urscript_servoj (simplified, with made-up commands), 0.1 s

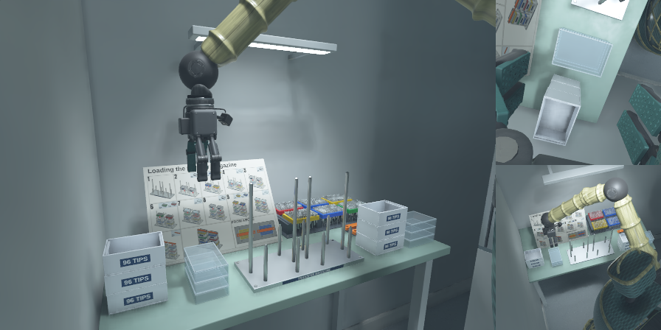R joints 139 5 30 103 -33 -47 -20, 713 -11 286, -1 -1 -100, -90 43 0, 98. Torso joints 766. Base. Camera 216 389 423, 65 -74 -18, -75 -66 0
servoj([2.4202, 0.0908, 0.5195, 1.7979, -0.5705, -0.8128, -0.3573])
rq_move(32)
set_torso([0.766])
set_base([0.000, 0.000, 0.0000])

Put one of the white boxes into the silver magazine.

servoj([2.3564, 0.0181, 0.5400, 1.7025, -0.5508, -0.8152, -0.3381])
set_base([0.000, 0.000, -0.0003])
